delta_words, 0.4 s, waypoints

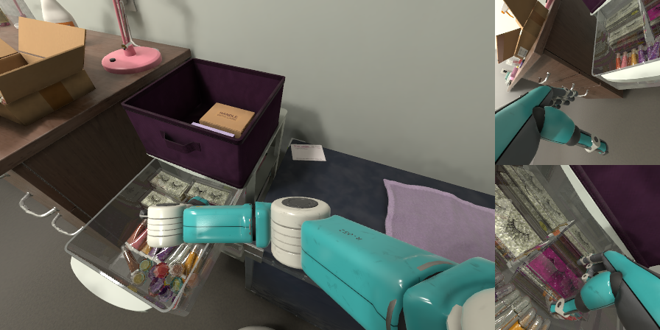R -119 444 224, -10 99 4, 37 0 93, 41, tips 10 -4 82, 10 65 83, 4 29 49, -7 26 44, -14 25 40. L -350 327 19, 0 100 0, 39 0 -92, 63, tips 10 8 81, 14 -69 82, 3 -70 83, -8 -70 80, -19 -69 68. Camera 454, 0 75 66, 100 0 0

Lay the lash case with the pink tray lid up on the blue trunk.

R left 6 down 1 near 17 open 1t500500500i500500500m500500500r500500499l500500499 L right 0
